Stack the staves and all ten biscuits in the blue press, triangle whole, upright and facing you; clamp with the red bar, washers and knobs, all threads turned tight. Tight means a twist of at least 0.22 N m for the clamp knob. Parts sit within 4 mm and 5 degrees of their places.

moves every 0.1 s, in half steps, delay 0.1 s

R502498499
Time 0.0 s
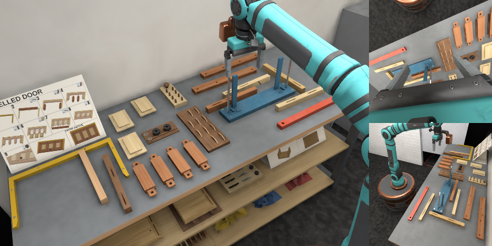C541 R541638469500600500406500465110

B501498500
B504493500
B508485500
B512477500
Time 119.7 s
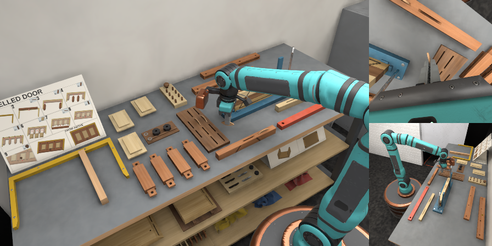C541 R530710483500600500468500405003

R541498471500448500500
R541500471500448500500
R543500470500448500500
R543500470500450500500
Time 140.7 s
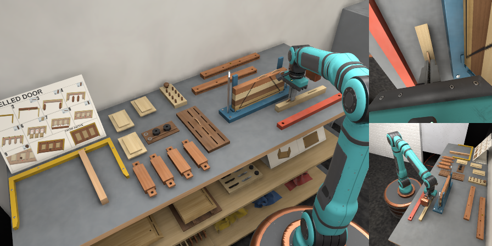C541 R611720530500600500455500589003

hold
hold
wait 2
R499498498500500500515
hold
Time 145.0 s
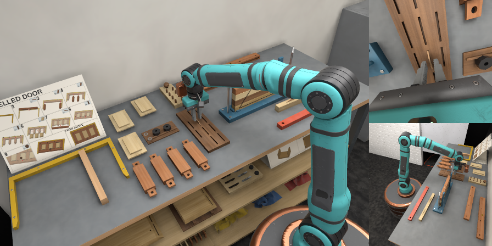C541 R496720506500600500412500452018

hold
hold
hold
R504496499
R506496501
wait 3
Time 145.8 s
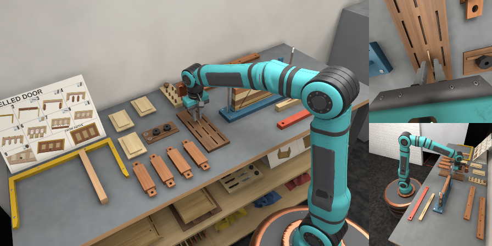C541 R496720506500600500412500452018

R503510500
R503520500
R503524500
R503518497
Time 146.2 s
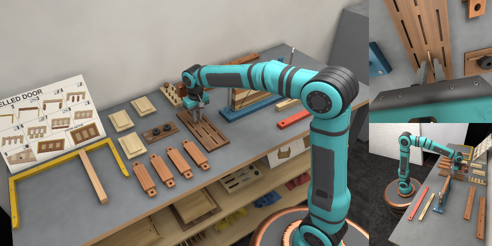C541 R497722506500600500412500452018

R503510497
hold
hold
R502498499500500500482
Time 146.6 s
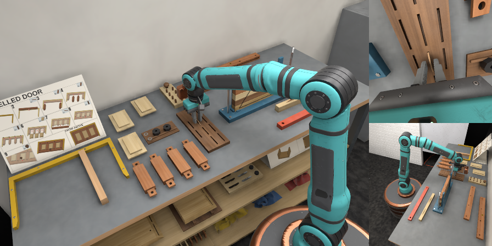C541 R497724506500600500412500452018

hold
hold
hold
hold
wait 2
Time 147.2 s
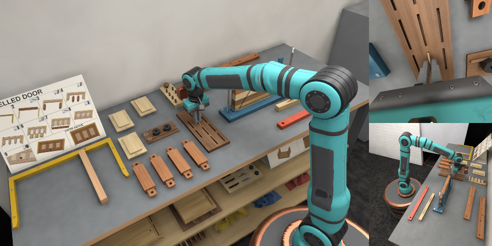C541 R497724506500600500412500452003

hold
R503496500
R503482500
R503464500
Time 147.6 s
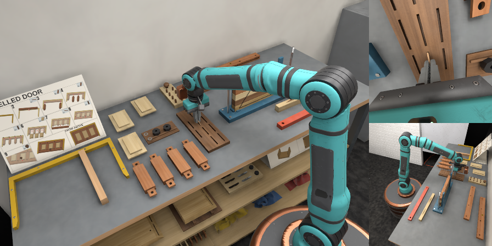C541 R497724506500600500412500452003

R503432500500504500500
R503402497500508500500
R502376499500514500500
R506360498500518500500
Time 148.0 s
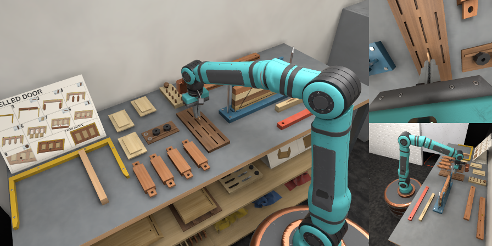C541 R497714506500600500411500454003

R512352498500522500500
R520350496500526500500
R539354494500528500500
R558364491500530500500
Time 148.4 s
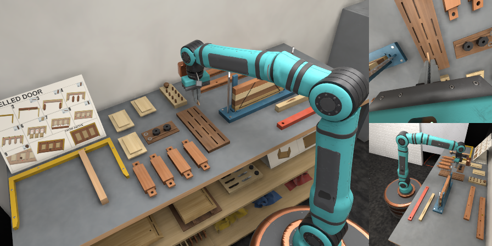C541 R498692506500600500406500466003

R585386487500532500500
R607408484500534500500
R627440481500534500500
R636468479500536500500
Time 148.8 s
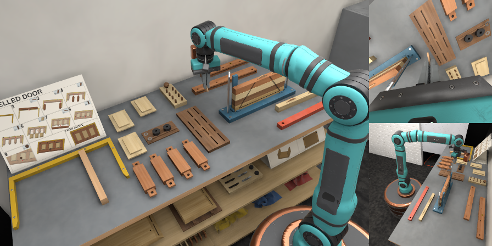C541 R511675504499600500402499482003

R641494479500536497500
R641512479500538497500
R640524480500538497500
R638532482502538499500
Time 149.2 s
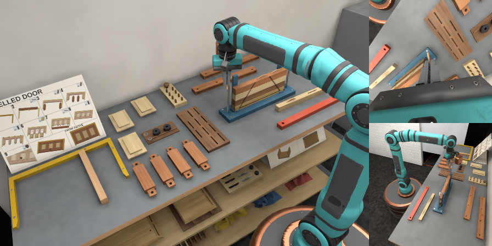C541 R532673501499600500400499502003

R638536485502538499500
R637538490502538499500
R635540497499538498500
R636540504499540498500
